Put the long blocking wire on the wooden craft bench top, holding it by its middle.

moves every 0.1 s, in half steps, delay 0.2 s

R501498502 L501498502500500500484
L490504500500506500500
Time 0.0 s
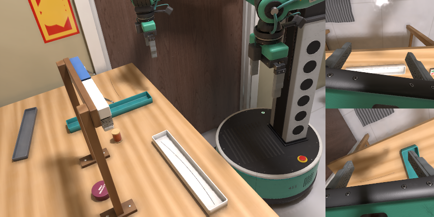C537 R473635530501600500522500402110e487598621 L556618424501600501522501402110e643530417

L472514494500518500470
L447526486500532500500
L426538478500544500484
L413546475498550501500
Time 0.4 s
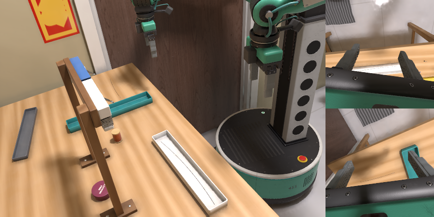C537 R473635530501600500522500402110e487598621 L548623422501600501505501400069e638538412

L411548476498552501484
L411546476498552501500
L411546476498552501485
L411546476498552501500e408634513
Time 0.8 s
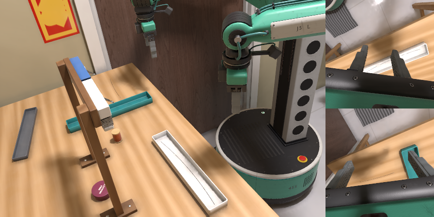C537 R473635530501600500522500402110e487598621 L529633416501600501468501405037e623571405

L411548476498554501484e407600519
L414550477497554503500
R503498503 L417556477497552503500
L427558479496550501500
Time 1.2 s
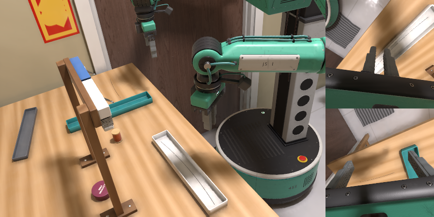C537 R473635530501600500522500402110e487598621 L510644410500600501434501425016e605593409

L438556483496544501500
L453548487498536501500
L470536491498526501500
L485520494497516503500
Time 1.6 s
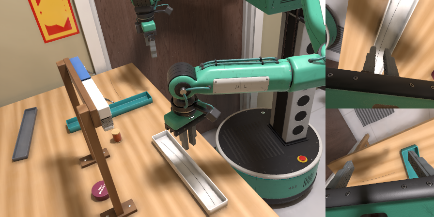C537 R473635530501600500522500402110e487598621 L499655407501600501416501446016e592602413

L496506498
hold
hold
hold
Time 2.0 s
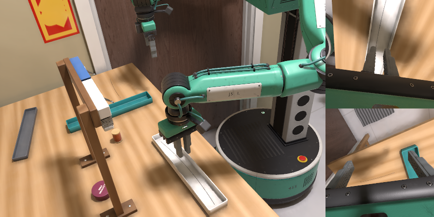C537 R473635530501600500522500402110e487598621 L496658406500600500412500452016e590603414

hold
L503496503
L503494503
L503494503
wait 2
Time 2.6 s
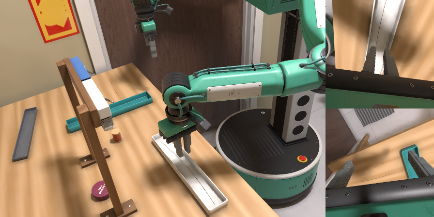C537 R473635530501600500522500402110e487598621 L496658406500600500412500452016e590603414

L504500502
L506520501500502500500
L507540499
L508552501
L506550501501502502500
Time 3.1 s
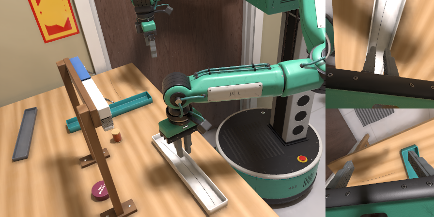C537 R473635530501600500522500402110e487598621 L497661406500600500412500452016e590605415

L504544502
L501532502
L503516503
hold
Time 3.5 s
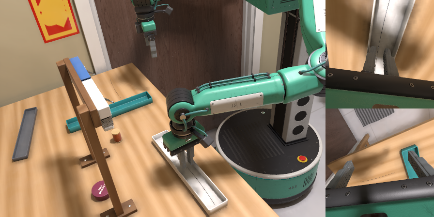C537 R473635530501600500522500402110e487598621 L498671406500600501412500453016e591608416

hold
L501496502
L501498502
L501502502
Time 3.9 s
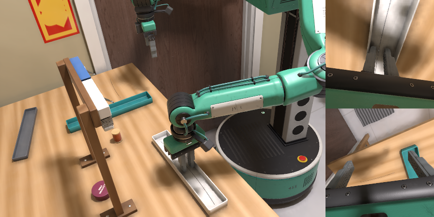C537 R473635530501600500522500402110e487598621 L498673406500600501412500453016e591608416

L501506502
L501508502
L501510502
L501496502
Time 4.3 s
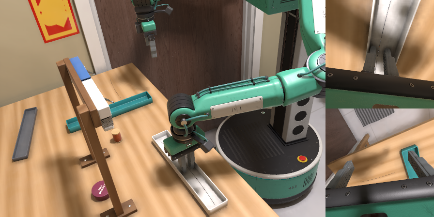C537 R473635530501600500522500402110e487598621 L498674406500600501412500453016e591609417

hold
L500498503
hold
hold
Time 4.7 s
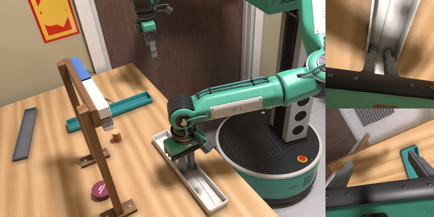C537 R473635530501600500522500402110e487598621 L498674406500600501412500453016e590609417

hold
L501498502500500500484
hold
hold
L503496503
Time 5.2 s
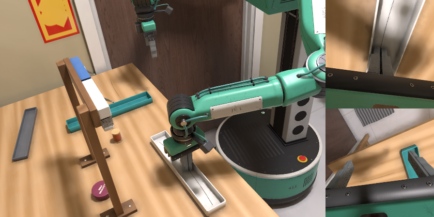C537 R473635530501600500522500402110e487598621 L498674406500600501412500453000e590609417

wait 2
L501494502
L501480502
L500462503
L494440502
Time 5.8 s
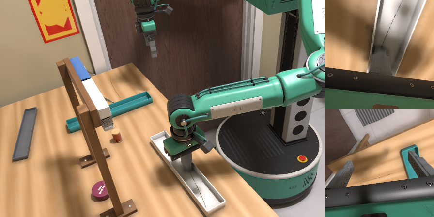C537 R473635530501600500522500402110e487598621 L498674406500600501412500453000e591608416

L483428501
L454444501
L432472501
L433490500
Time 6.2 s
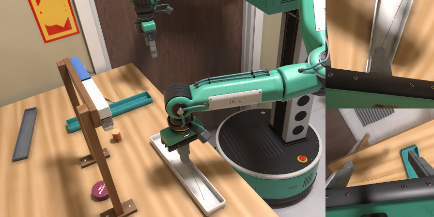C537 R473635530501600500522500402110e487598621 L495662406500600500412500453000e586605416

L450494499
L476496502
hold
hold
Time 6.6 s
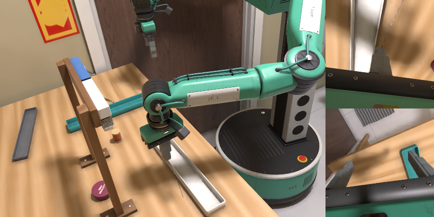C537 R473635530501600500522500402110e487598621 L482660405500600501412500453000e574606420

hold
L468516498
L441538497
L449556500
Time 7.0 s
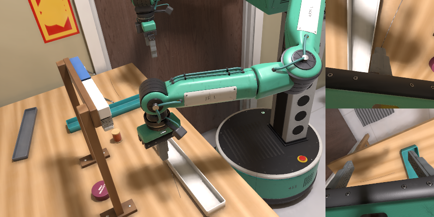C537 R473635530501600500522500402110e487598621 L481660405500600501412500453000e572606421

L480564501497500500500
L500552500
L504532502
L503514503
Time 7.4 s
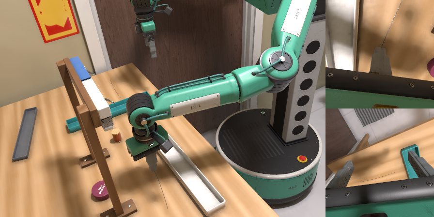C537 R473635530501600500522500402110e487598621 L473673404500600500412500453000e563610428

hold
hold
L501498502
hold
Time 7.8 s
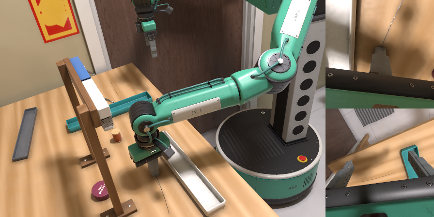C537 R473635530501600500522500402110e487598621 L473675404500600500412500453000e563610428

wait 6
L503496503500500500510
L503496503500500500507
hold
hold
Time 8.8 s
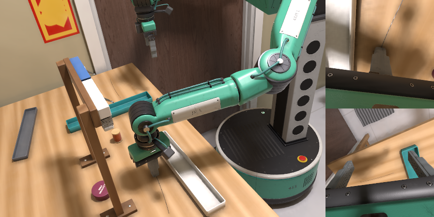C537 R473635530501600500522500402110e487598621 L473675404500600500412500453004e563610428

L501494502
L500484503
L501468504500500500535
L508440507
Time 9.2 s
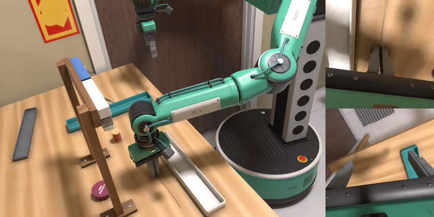C537 R473635530501600500522500402110e487598621 L473674404500600500412500453004e563610428

L519418511500500500540
L532414518500500500537
L543424524500500500540
L543442524500500500536
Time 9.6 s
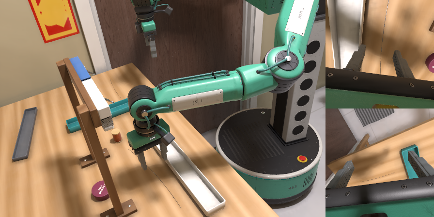C537 R473635530501600500522500402110e487598621 L477658407500600500412500453084e568606423

L535458521
L520478512
hold
hold
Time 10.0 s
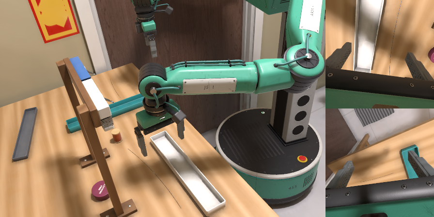C537 R473635530501600500522500402110e487598621 L483651410500600499412500453110e576605419

hold
L503496503
hold
hold
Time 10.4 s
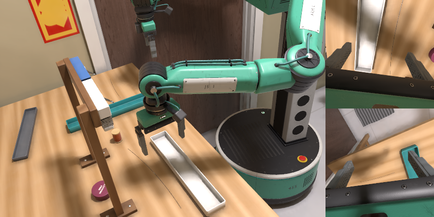C537 R473635530501600500522500402110e487598621 L483651410500600500412500453110e576605419

hold
hold
hold
hold
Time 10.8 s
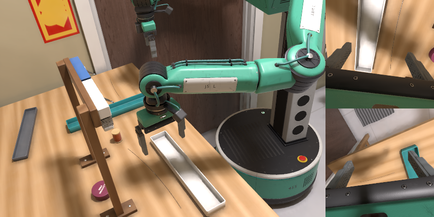C537 R473635530501600500522500402110e487598621 L483651410500600500412500453110e576605419

hold
hold
hold
hold
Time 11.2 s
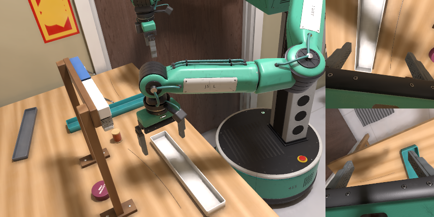C537 R473635530501600500522500402110e487598621 L483651410500600500412500453110e576605419

done
